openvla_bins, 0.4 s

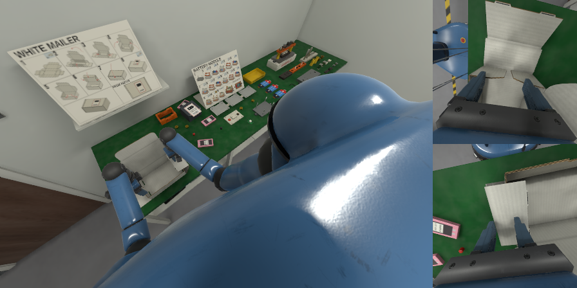R -226 74 845, -3 50 86, -77 54 -35, 41. L -401 225 761, 1 52 85, -65 -64 40, 80. Base. Camera 852, 0 -51 -86

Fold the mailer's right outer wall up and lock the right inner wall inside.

128 128 127 127 127 129 153 129 126 129 128 128 128 180 128 128 128
